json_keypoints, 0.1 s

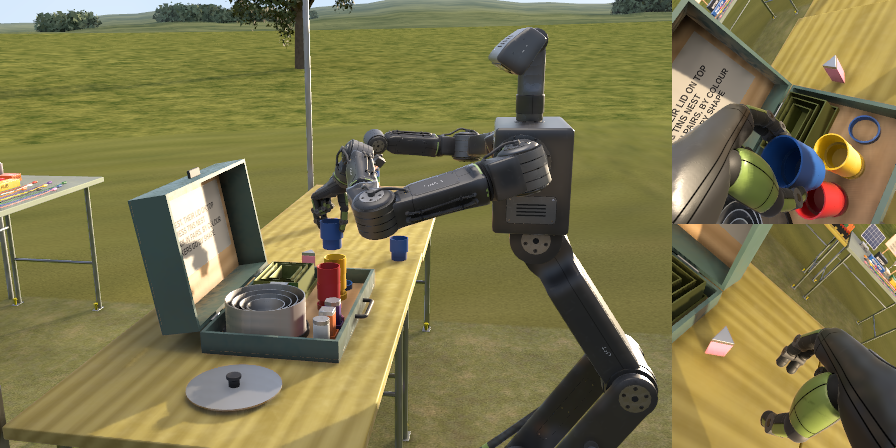R 557 -377 205, 0 0 -100, 100 6 0, 53, tips 15 12 124, 24 81 125, 7 81 125, -10 40 66, -21 39 60. L 509 -31 228, 1 2 -100, -84 54 0, 54, tips 15 -14 124, 24 -83 125, 6 -83 126, -10 -43 56, -22 -42 51. Base. Camera 114 1672 668, 21 -95 -24, -98 -22 -2
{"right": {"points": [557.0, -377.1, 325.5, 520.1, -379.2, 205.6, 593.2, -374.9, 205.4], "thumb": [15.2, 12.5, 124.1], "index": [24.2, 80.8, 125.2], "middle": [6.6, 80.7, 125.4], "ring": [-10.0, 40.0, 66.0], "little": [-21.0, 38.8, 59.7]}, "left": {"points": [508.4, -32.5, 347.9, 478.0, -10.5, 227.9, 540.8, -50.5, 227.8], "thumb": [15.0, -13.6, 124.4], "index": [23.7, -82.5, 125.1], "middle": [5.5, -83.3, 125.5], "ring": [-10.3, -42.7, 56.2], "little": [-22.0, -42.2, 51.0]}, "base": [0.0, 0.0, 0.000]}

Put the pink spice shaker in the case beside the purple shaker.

{"right": {"points": [589.5, -341.8, 305.8, 554.2, -348.8, 185.6, 626.1, -334.5, 186.0], "thumb": [15.2, 12.4, 124.2], "index": [24.2, 81.0, 125.2], "middle": [6.7, 80.6, 125.3], "ring": [-10.2, 40.3, 65.4], "little": [-20.7, 38.9, 59.7]}, "left": {"points": [509.7, -85.3, 349.7, 488.2, -65.9, 229.5, 535.3, -101.9, 229.9], "thumb": [15.9, -27.9, 122.5], "index": [23.2, -76.4, 125.4], "middle": [5.5, -75.6, 124.5], "ring": [-10.6, -42.2, 56.0], "little": [-21.4, -41.7, 51.2]}, "base": [0.1, -0.2, 0.000]}
